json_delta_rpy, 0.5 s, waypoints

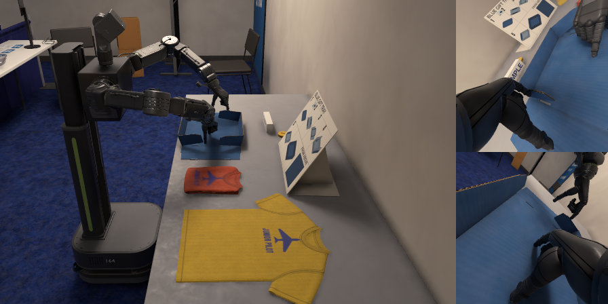R 496 -66 11, 1 1 -100, 17 99 1, 62, tips 13 -12 103, 13 88 104, 5 37 63, -8 34 56, -18 33 50. L 559 160 65, 0 0 -100, -84 54 0, 58, tips 13 10 103, 13 -83 105, 5 -37 63, -8 -33 56, -18 -32 50. Base. Camera 560 -1746 808, 2 89 -46, 100 -2 1

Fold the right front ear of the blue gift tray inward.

{"right": {"position": {"x": -0.5, "y": -1.4, "z": -9.9}, "rotation": {"roll": -0.5, "pitch": 0.4, "yaw": 0.0}, "grip": 0.58, "thumb": {"thumb_x": 2.1, "thumb_y": 12.9, "thumb_z": 3.9}, "index": {"index_x": 0.9, "index_y": -12.5, "index_z": 2.7}, "middle": {"middle_x": 0.0, "middle_y": 0.0, "middle_z": 0.3}, "ring": {"ring_x": 0.0, "ring_y": 0.0, "ring_z": 0.2}, "little": {"little_x": 0.2, "little_y": -0.6, "little_z": -0.5}}, "left": {"position": {"x": 15.9, "y": -40.0, "z": -7.0}, "rotation": {"roll": 0.1, "pitch": 0.1, "yaw": -2.5}, "grip": 0.68, "thumb": {"thumb_x": 0.0, "thumb_y": 0.1, "thumb_z": 0.0}, "index": {"index_x": 0.6, "index_y": 6.0, "index_z": 2.0}, "middle": {"middle_x": 0.0, "middle_y": 0.0, "middle_z": -0.1}, "ring": {"ring_x": -0.1, "ring_y": 0.0, "ring_z": 0.3}, "little": {"little_x": 0.3, "little_y": -0.4, "little_z": 0.4}}, "base": {"forward": 0.2, "left": -0.1, "turn_left": 0.0}}
